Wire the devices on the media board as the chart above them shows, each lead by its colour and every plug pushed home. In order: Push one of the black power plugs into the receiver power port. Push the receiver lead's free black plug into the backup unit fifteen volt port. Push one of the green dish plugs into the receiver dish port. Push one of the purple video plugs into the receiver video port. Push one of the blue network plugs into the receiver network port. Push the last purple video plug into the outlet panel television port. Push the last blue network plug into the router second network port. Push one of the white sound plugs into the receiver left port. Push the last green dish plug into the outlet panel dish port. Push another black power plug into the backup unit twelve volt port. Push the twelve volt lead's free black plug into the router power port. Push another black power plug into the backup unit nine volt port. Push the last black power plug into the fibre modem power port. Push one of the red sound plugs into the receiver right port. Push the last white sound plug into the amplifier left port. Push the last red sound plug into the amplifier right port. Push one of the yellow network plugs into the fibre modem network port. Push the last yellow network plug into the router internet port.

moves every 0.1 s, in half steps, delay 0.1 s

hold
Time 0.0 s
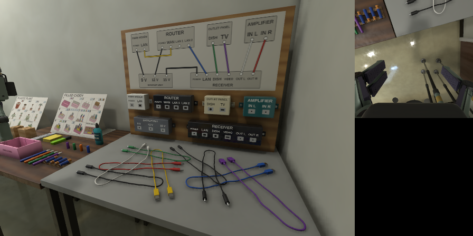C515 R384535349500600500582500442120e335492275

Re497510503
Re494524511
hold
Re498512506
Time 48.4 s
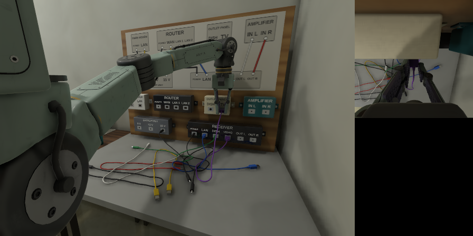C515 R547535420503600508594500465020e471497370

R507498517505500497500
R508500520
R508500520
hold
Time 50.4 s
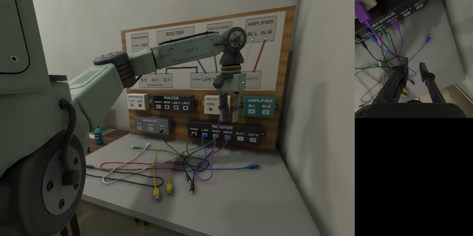C515 R547538387507600507563501422027e455495371

R574602486497566501497e557562512
R575600510498558499500e563556506
R566592523501550498500e558554502
R543580522501532498500e537548502
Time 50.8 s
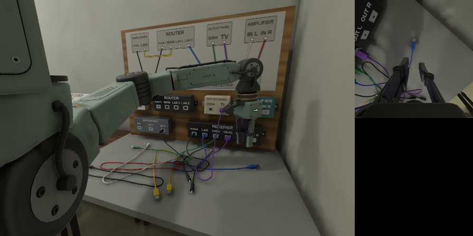C515 R563560385508600502521500402024e467508374

R520564511e514534502
R505534504
hold
hold
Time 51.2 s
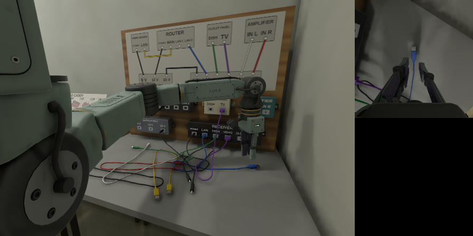C515 R567571387508600501511500401024e472516374

R500500500500500500500
R500502500
R502520501499500508500
R504538501499500515500
R506544500498502512500
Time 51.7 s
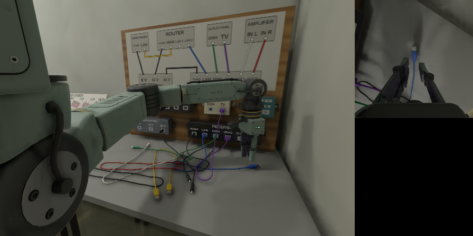C515 R567574388504600501511500401024e474517374

R502538501500500506500
R500532500
R500526500
R500516500
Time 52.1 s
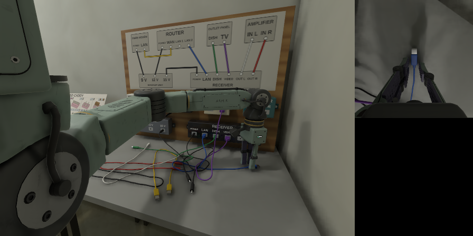C515 R568582388500600500511500401024e478521373

R500506500
hold
R500500500500500500486
hold
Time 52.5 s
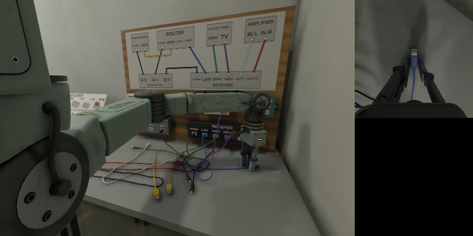C515 R568583388500600500511500401024e478522373

hold
hold
hold
hold
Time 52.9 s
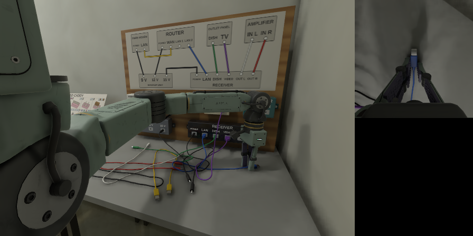C515 R568583388500600500511500401014e478522373

hold
hold
R501470496e503480499
R500440487500498500490e499462497
R499432451500492500500e492460498
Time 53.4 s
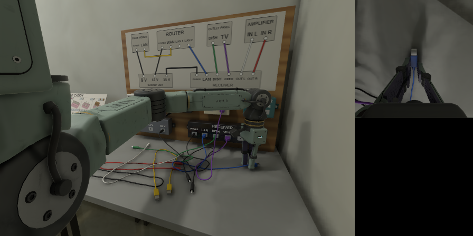C515 R568579387500600500511500401014e478521373

R498444415498484499500e494468498
R499452392501480498500e497468497
R500460384499478497500e506476496
R500464382498478499500e511476493
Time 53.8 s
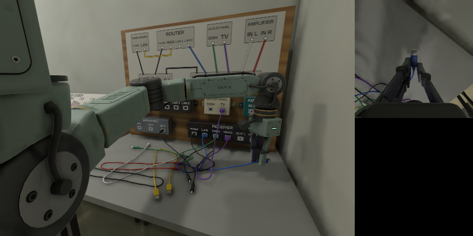C515 R568567368501600502523501403014e477512373

R498462384498476499500e516472490
R486448394501472498500e508462490
R468436422499468497500e490458492
R451428482499468497500e458458499
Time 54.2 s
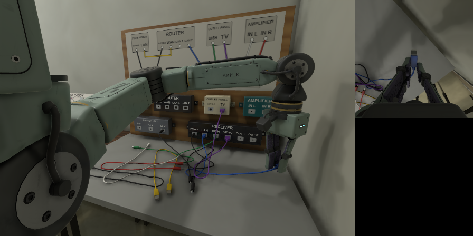C515 R566557345503600503541501409014e479506371

R437426538499470497500e429464504
R432428573498474499500e418472505
R433434583500476500500e422478502
R434438586502476501500e427478497
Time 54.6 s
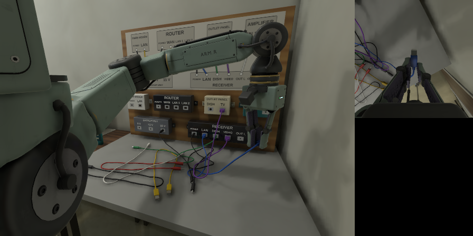C515 R552541353504600503560500420014e465498371

R432440587502476501500e428478494
R427448588503476499500e429482492
R425462589503478499500e429490492
R420474590503478499500e432496490
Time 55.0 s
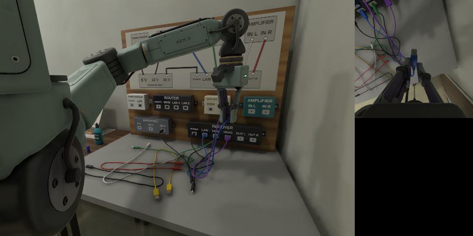C515 R537529372505600505573500432014e449494370

R417488587502478501500e434506491
R414496590502476501500e434508489
R417502589502478501500e441508487
R419506594503478499500e447508487
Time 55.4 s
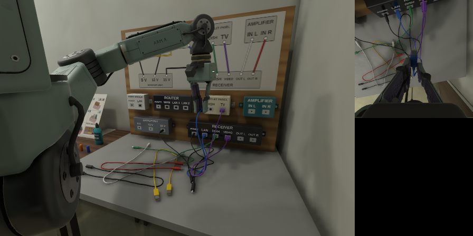C515 R518527391504600506584500445014e434494368

R426508598503476499500
R441512605502476501500
R459520608504480501500
R486532601504486501500
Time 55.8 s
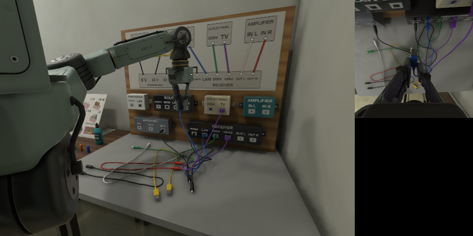C515 R503529413504600507592499461014e426497366

R509538589e544514519
R520526568502498501500e549506516
R520508549e541502509
R513500523504500499500
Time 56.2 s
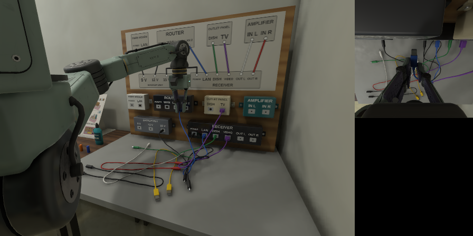C515 R504535430503600507594500465014e435500370

R508500507
hold
R502500501
hold
